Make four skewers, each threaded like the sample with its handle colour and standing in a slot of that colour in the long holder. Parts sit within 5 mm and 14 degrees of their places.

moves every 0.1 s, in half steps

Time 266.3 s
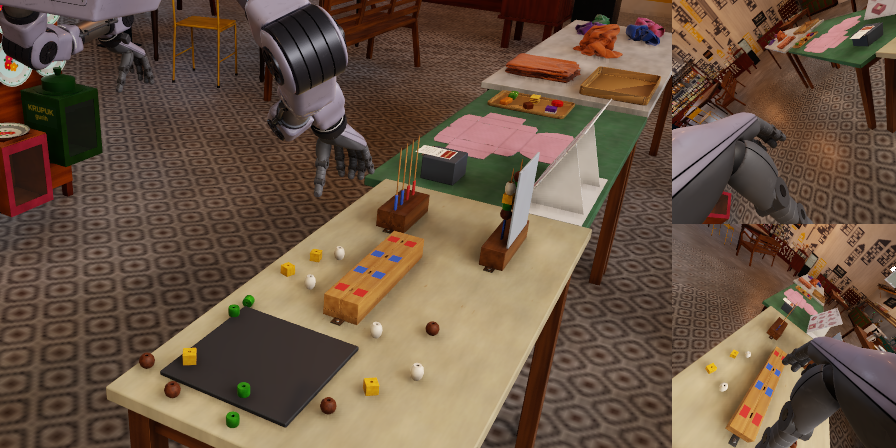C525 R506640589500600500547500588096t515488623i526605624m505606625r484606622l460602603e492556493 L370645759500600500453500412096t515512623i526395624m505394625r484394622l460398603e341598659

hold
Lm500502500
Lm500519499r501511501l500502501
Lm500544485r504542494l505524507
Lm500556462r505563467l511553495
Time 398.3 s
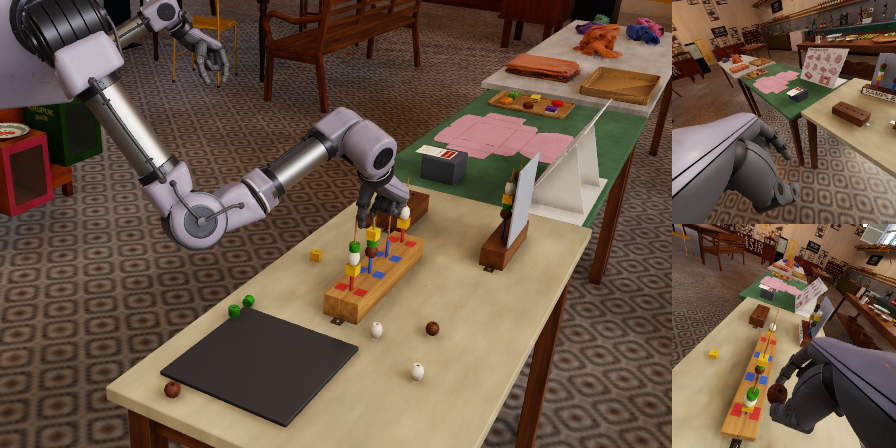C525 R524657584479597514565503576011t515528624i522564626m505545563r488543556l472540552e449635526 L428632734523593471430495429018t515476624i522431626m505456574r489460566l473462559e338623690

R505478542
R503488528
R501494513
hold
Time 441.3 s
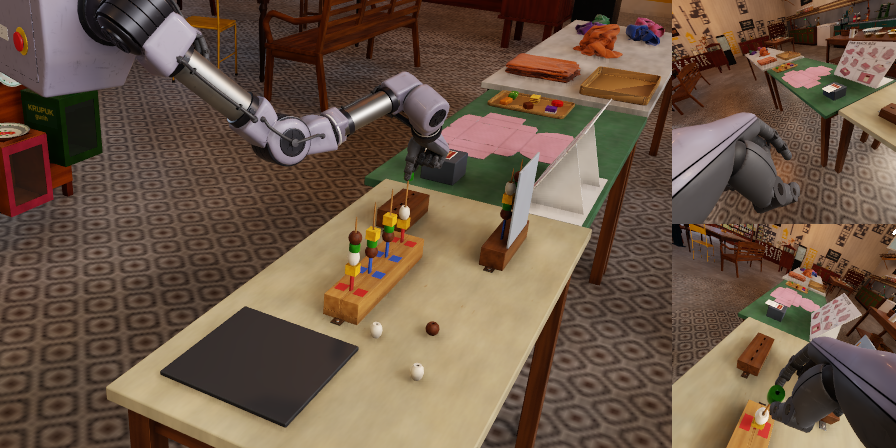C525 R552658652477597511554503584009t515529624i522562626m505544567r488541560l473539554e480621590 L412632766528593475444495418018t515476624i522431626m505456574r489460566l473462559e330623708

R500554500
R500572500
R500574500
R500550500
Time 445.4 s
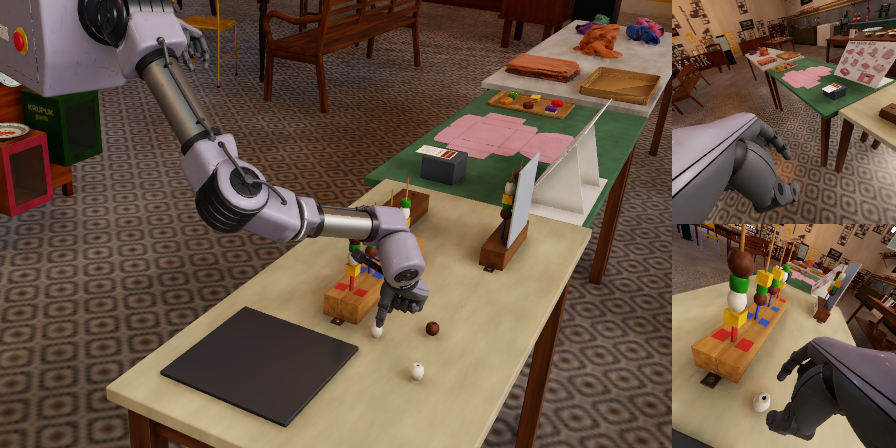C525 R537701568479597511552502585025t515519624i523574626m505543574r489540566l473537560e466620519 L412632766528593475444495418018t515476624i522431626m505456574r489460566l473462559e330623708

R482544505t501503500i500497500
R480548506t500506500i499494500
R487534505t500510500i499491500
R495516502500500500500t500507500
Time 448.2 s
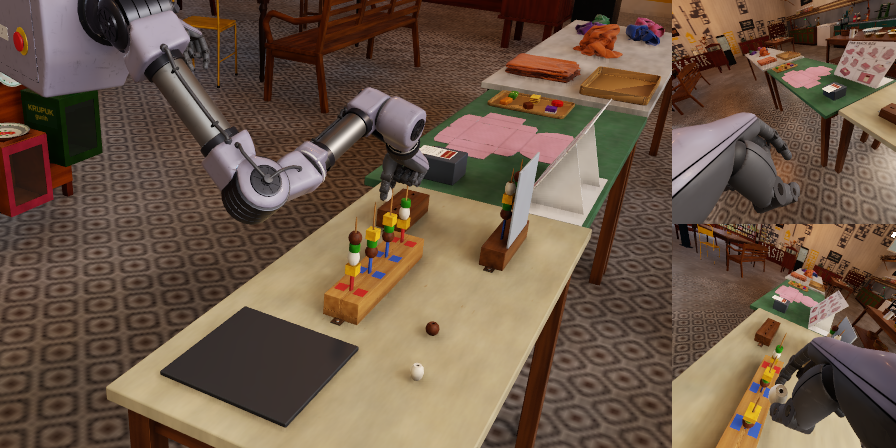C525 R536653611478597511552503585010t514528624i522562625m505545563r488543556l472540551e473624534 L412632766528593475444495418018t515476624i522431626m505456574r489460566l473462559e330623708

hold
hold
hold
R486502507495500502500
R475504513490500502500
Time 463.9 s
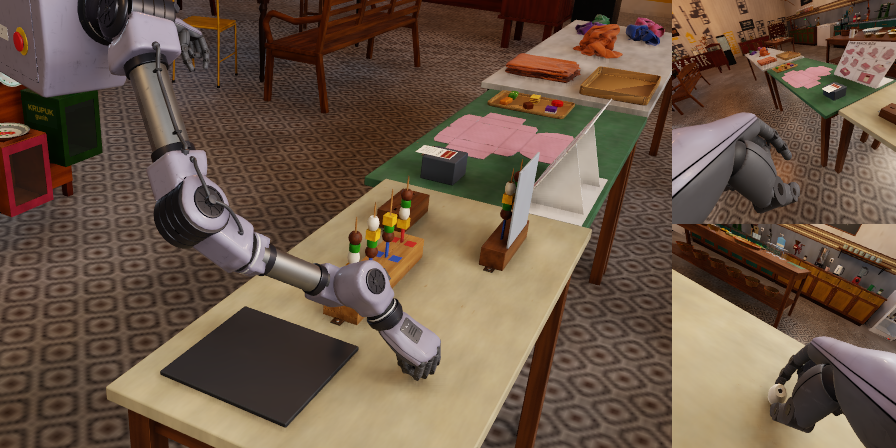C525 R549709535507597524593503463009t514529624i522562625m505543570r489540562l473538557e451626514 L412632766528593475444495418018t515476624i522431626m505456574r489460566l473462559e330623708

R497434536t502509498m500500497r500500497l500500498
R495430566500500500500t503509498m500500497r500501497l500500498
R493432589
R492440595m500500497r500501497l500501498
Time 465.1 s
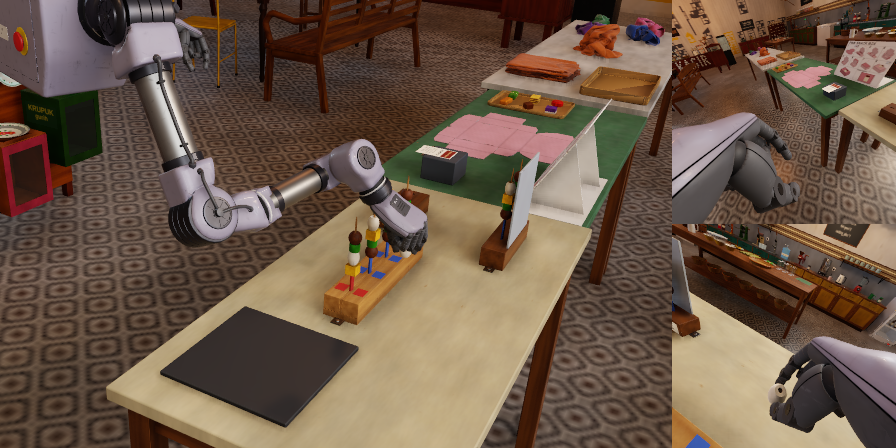C525 R544672589507597524593502463009t515529624i522562625m505544563r488542556l472539551e452639538 L412632766528593475444495418018t515476624i522431626m505456574r489460566l473462559e330623708

R491448603
R490450601
R487450602
R488452600
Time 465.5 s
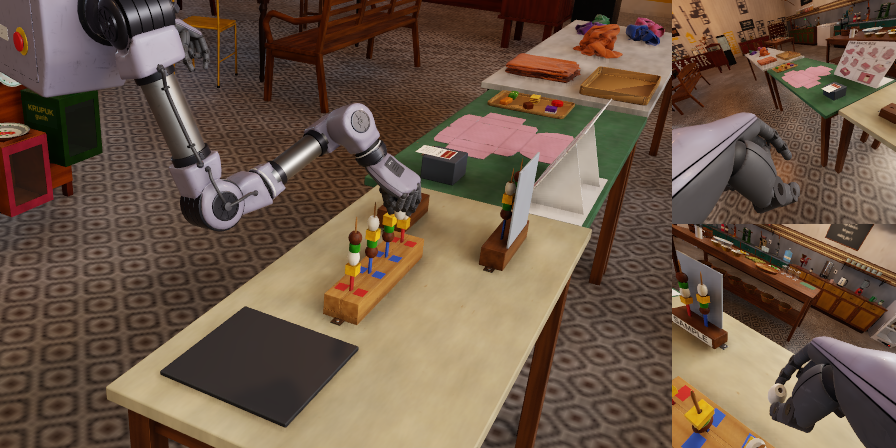C525 R542661610507597524593502463009t515529624i522562625m505544563r488542556l472539551e451643566 L412632766528593475444495418018t515476624i522431626m505456574r489460566l473462559e330623708

R488462585499500502500
R489470568
R490478546
R494486528
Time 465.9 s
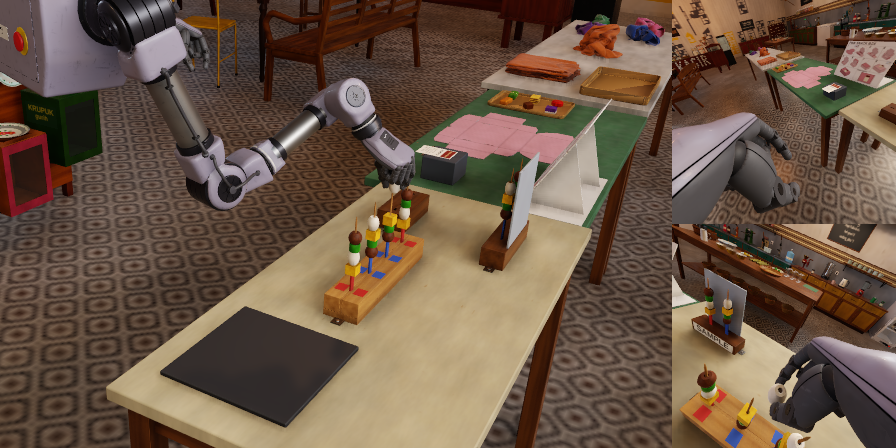C525 R540654624506597523593503463009t515529624i522562625m505544563r488542556l472539551e450642584 L412632766528593475444495418018t515476624i522431626m505456574r489460566l473462559e330623708

R497494512
hold
hold
R505502513502500505500
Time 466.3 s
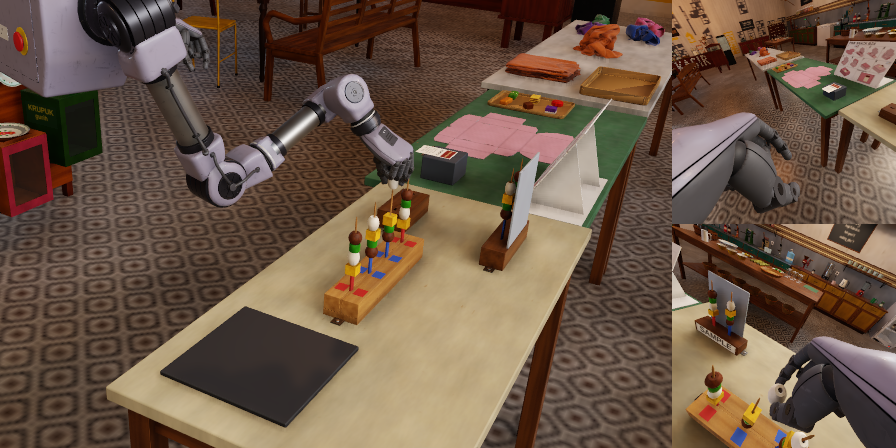C525 R539653627506597523593503463009t515529624i522562625m505544563r488542556l472539551e450641586 L412632766528593475444495418018t515476624i522431626m505456574r489460566l473462559e330623708

R507506527502500510500
R507504527502500510500
R503504517501500507500
R500512504
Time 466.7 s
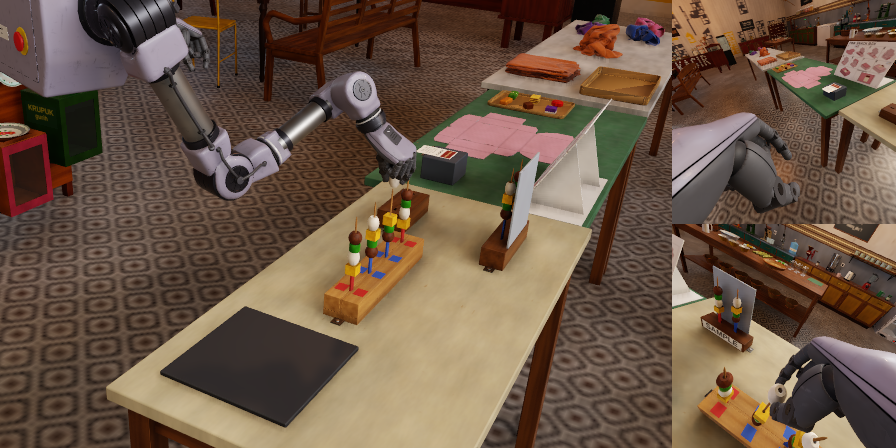C525 R540654631501597524593509463009t515529624i522562625m505544563r488542556l472539551e453639590 L412632766528593475444495418018t515476624i522431626m505456574r489460566l473462559e330623708

R499522502
R500532500
R500538500
R498550499
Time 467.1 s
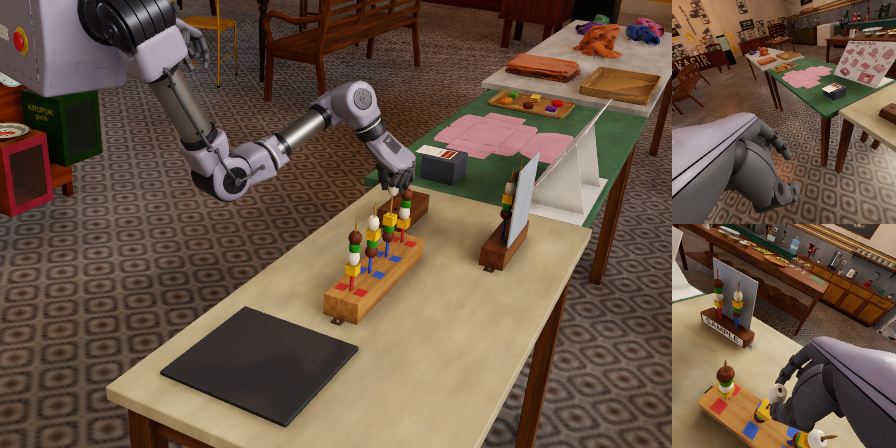C525 R540659632500597524593510463009t515529624i522562625m505544563r488542556l472539551e452640589 L412632766528593475444495418018t515476624i522431626m505456574r489460566l473462559e330623708

R498562499
R498554499
R500534500500500500500t501507498i499495499l500501500
R500516500t501502500i500498500
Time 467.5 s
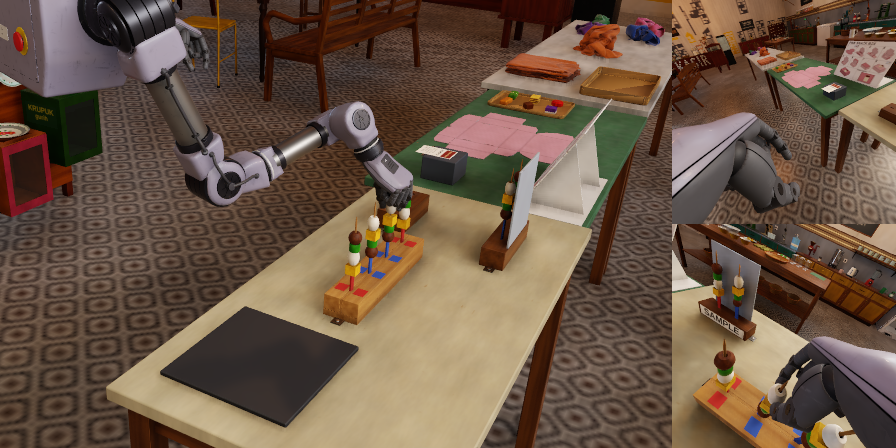C525 R540671631499597524592510463009t515529624i522563625m505544563r488542556l472540551e449641587 L412632766528593475444495418018t515476624i522431626m505456574r489460566l473462559e330623708

R500508500t500499500i500501500l500499500
R500504500l500499500
Rt500499500
Rt500499500i500501500
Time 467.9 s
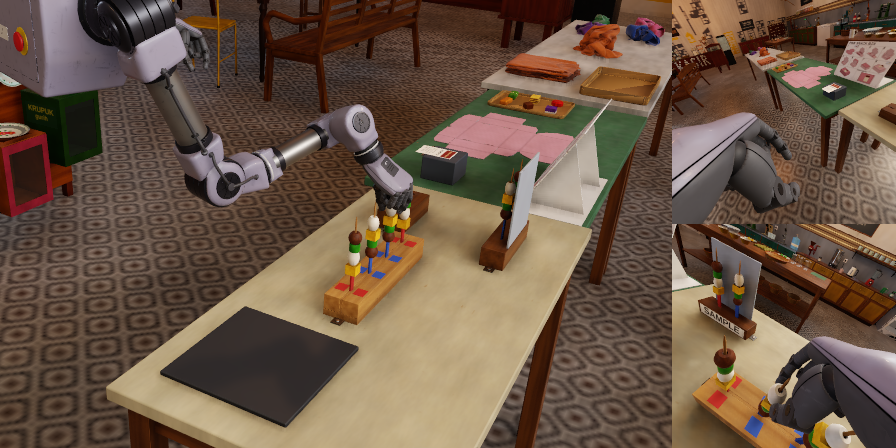C525 R540672632500597524593510463012t514527625i522564625m505544563r488542556l472539551e449641587 L412632766528593475444495418018t515476624i522431626m505456574r489460566l473462559e330623708

Rt500497500i500503500
Rt500496500i500504500
Rm500500502r500499502l500500502
Ri500502500m500500506r500499505l500499505
R500496500t501500500i500501500m500500507r500499505l500498505
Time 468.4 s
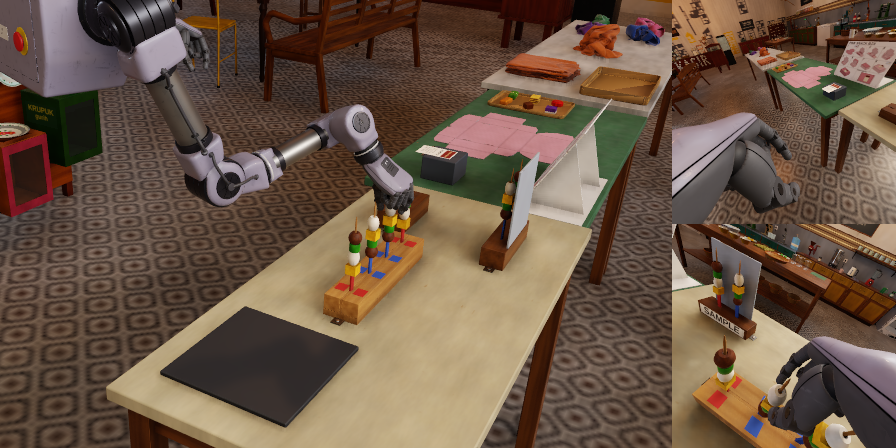C525 R540672632500597524593510463017t514523625i522568625m505544564r488542557l473539552e449641587 L412632766528593475444495418018t515476624i522431626m505456574r489460566l473462559e330623708

R501478498i500501500m500500506r500499506l500499505
R503458493m500500505r500499505l500500504
R516444470m500499504r500499504l500500503
R528444447
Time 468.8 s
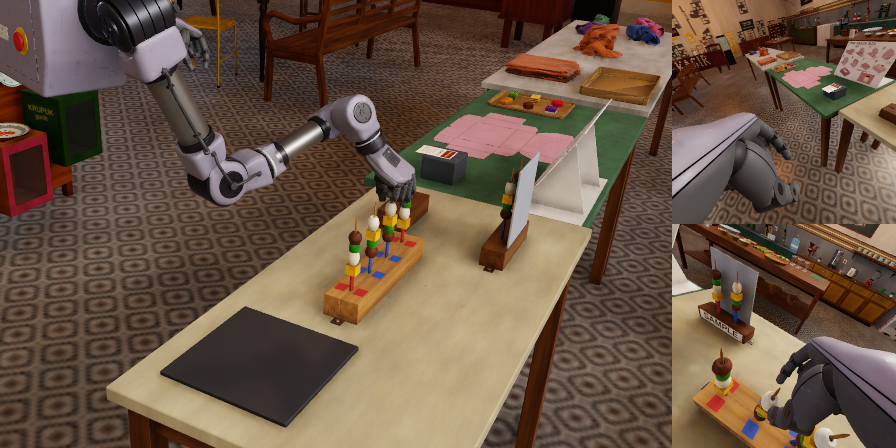C525 R541664629500597524593510463018t515523625i522569626m505544572r489540565l473538559e452641586 L412632766528593475444495418018t515476624i522431626m505456574r489460566l473462559e330623708

R542450427m500500502r500500501
R549460421r500500501
R553470416
R554476419t500499500i500502500
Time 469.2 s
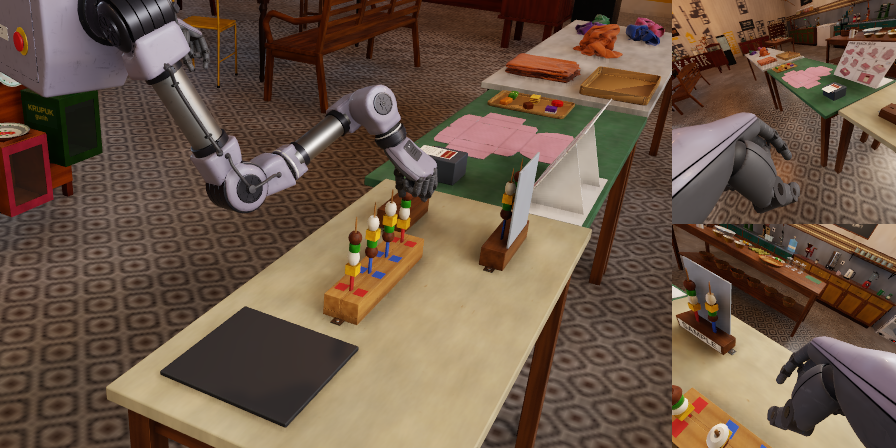C525 R551656613500597524593510463018t515523625i522569626m505544574r489540566l473537559e463638571 L412632766528593475443495418018t515476624i522431626m505456574r489460566l473462559e330623708

R549480430t500495500i501505500
R537486447t500492500i501508500
R525492463t500489500i501510500
R516494474t500489500i501511500
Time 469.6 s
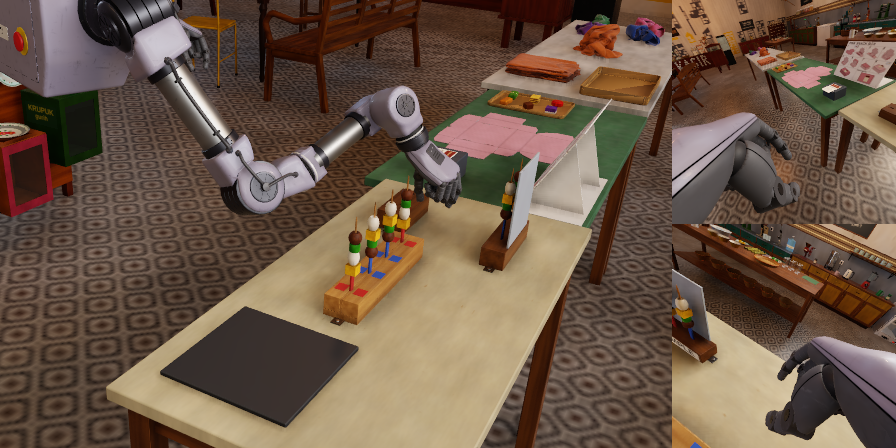C525 R559653601499597524593510463029t515516625i523577626m505544574r489540566l473537559e470633558 L412632766528593475444495418018t515476624i522431626m505456574r489460566l473462559e330623708

Rt500492500
hold
hold
R500500500
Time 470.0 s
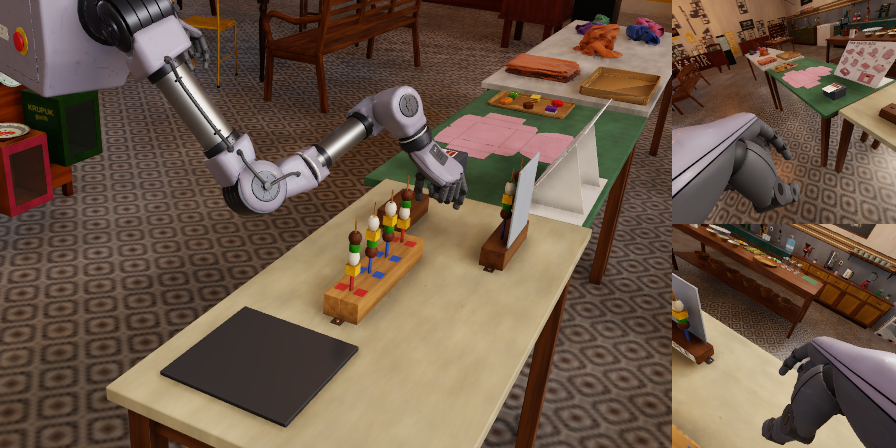C525 R560652600500597524593510463040t515509625i524584626m505544574r489540566l473537559e471633557 L412632766528593475444495418018t515476624i522431626m505456574r489460566l473462559e330623708

hold
hold
hold
hold
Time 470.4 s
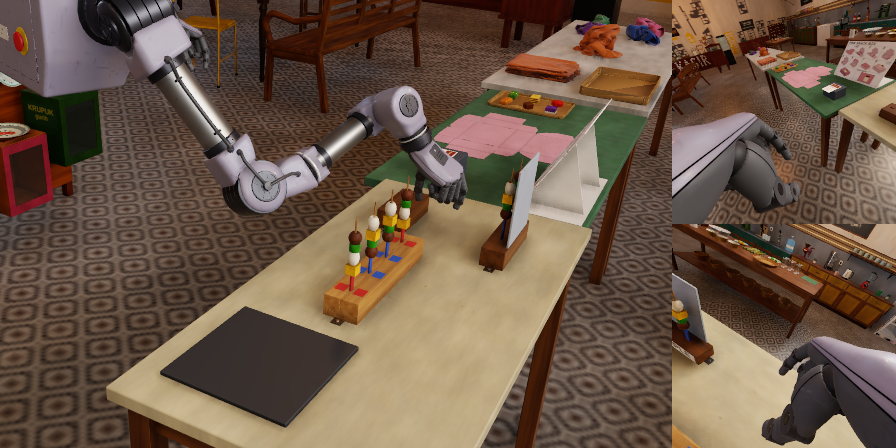C525 R560652600500597524593510463040t515509625i524584626m505544574r489540566l473537559e471633557 L412632766528593475444495418018t515476624i522431626m505456574r489460566l473462559e330623708

hold
hold
hold
hold
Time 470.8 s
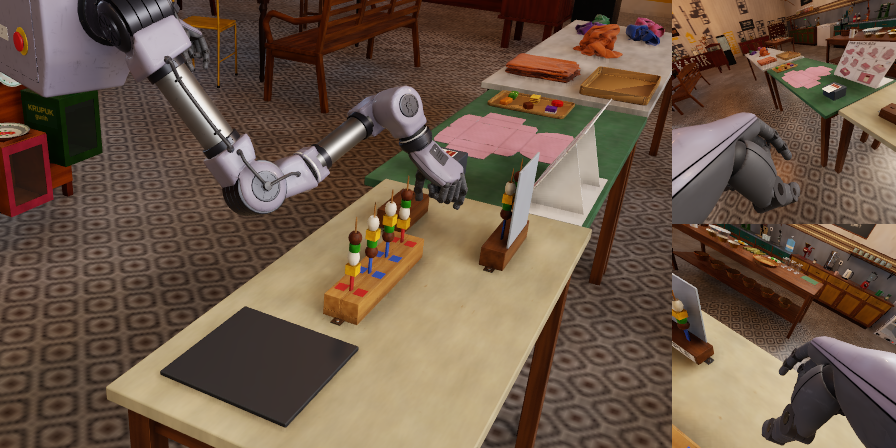C525 R560652600500597524593510463040t515509625i524584626m505544574r489540566l473537559e471633557 L412632766528593475444495418018t515476624i522431626m505456574r489460566l473462559e330623708

done
